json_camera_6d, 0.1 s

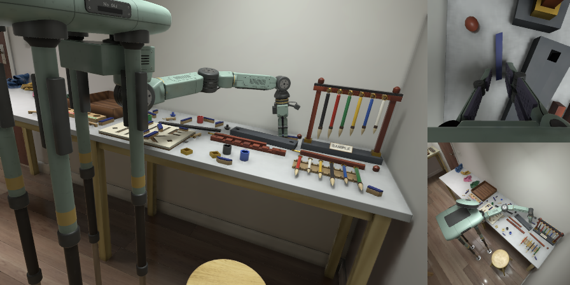R 352 -53 1345, 11 94 32, -19 34 -92, 27. Base. Camera 1243, 8 -93 -36
{"arm": {"position": [0.352, -0.053, 1.345], "rotation": [0.976, -0.041, -0.213, -0.187, 0.340, -0.922], "gripper": 0.027}, "base": [0.000, 0.000, 0.000]}

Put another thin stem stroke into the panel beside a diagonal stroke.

{"arm": {"position": [0.351, -0.047, 1.347], "rotation": [0.976, -0.042, -0.213, -0.187, 0.340, -0.922], "gripper": 0.027}, "base": [0.000, 0.000, 0.000]}
